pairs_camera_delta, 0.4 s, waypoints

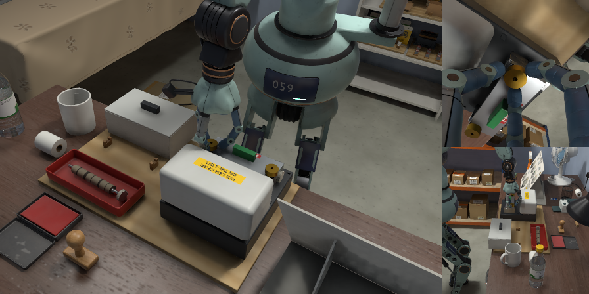R -19 -10 823, -9 81 59, 46 -49 74, 28, tips 0 -22 147, 19 11 146, -20 10 145. Base. Camera 648, 5 -76 -65

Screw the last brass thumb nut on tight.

position x=+0 y=-2 z=-1 rotation rx=+1.1 ry=-9.1 rz=-6.4 grip=+1 thumb thumb_x=+0 thumb_y=-1 thumb_z=+0 index index_x=+0 index_y=+0 index_z=+1 middle middle_x=+1 middle_y=+0 middle_z=+0 | base forward=+0 left=+0 turn_left=+0.0
